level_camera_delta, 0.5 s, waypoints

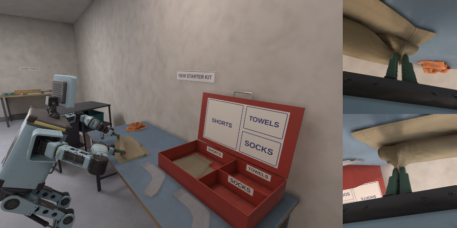R -399 662 1273, 72 43 55, -61 0 79, 3. L -539 675 1631, 64 62 46, -59 0 81, 10. Base. Camera 1561, 0 26 97, 100 -1 0

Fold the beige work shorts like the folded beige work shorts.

R489528492503500496497 L494515496503500495496 B500500500
